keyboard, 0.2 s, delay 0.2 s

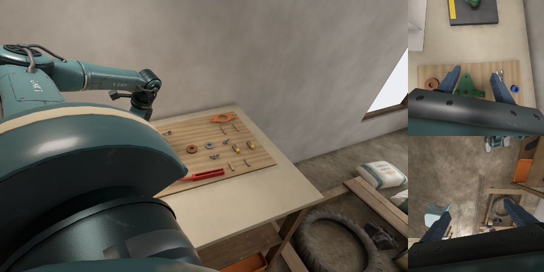R 489 188 -205, 0 100 0, -58 0 81, 110. L -267 450 566, -47 88 -3, -5 0 100, 63. Base. Head 54 40. Camera 616, 0 64 76, 100 0 0

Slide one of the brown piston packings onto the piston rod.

L> d49 f22 w13 e3 j1
